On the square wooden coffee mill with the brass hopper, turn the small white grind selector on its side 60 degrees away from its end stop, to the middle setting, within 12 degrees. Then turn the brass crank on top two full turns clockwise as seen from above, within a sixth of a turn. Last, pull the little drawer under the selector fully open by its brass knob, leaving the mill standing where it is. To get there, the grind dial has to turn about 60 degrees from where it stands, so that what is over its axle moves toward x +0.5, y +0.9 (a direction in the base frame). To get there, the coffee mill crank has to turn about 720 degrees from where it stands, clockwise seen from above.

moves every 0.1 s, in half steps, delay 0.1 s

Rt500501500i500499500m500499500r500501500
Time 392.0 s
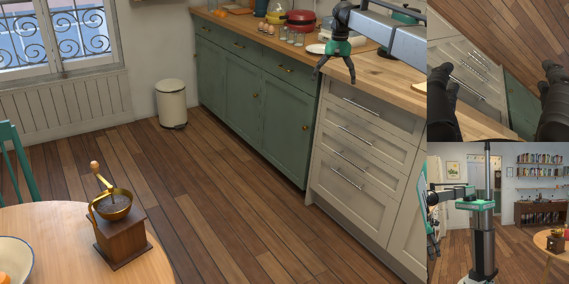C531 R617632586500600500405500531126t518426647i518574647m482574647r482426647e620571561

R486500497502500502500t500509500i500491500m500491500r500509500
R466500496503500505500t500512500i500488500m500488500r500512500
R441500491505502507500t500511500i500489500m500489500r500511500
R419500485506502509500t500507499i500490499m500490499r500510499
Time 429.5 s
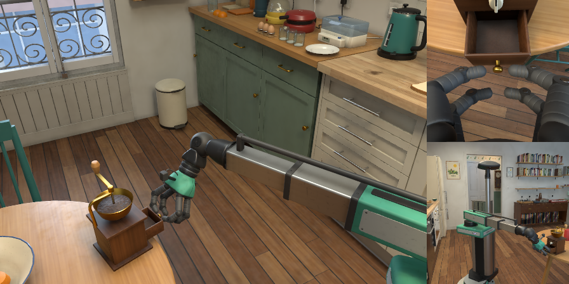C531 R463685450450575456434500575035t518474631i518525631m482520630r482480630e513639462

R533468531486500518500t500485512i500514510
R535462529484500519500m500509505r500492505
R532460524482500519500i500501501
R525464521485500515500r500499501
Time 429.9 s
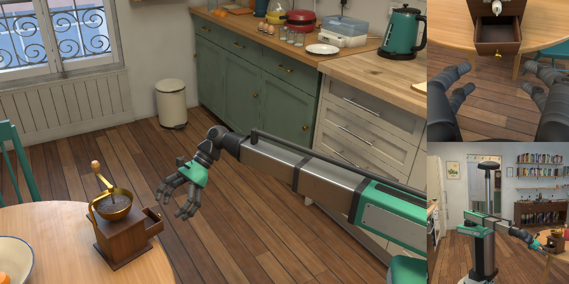C531 R470678456442564449434499575078t518454646i518547646m482546646r482453646e524639471

R517472516490500512500t500499500
R509484508495500507500
hold
hold
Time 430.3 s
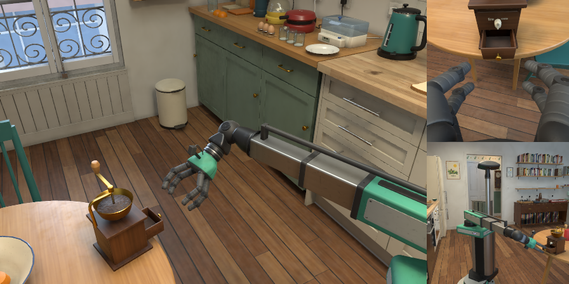C531 R474672459436554445434500575079t518453646i518548646m482548646r482452647e531639476

R500500500
hold
hold
hold
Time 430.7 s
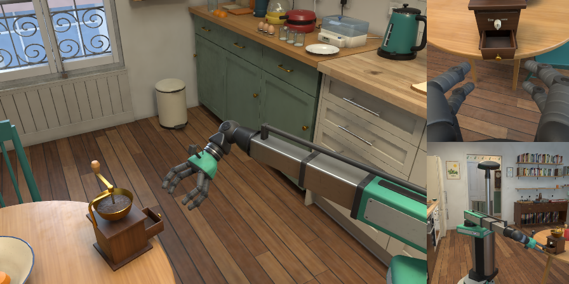C531 R474672459436553444434500575079t518452646i518548646m482548646r482452647e531639476

hold
hold
hold
hold
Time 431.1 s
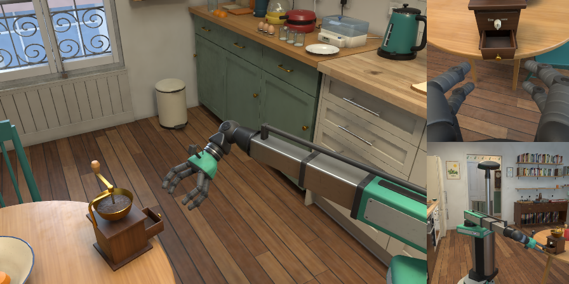C531 R474672459436554444434500575079t518452646i518548646m482548646r482452647e531639476

done
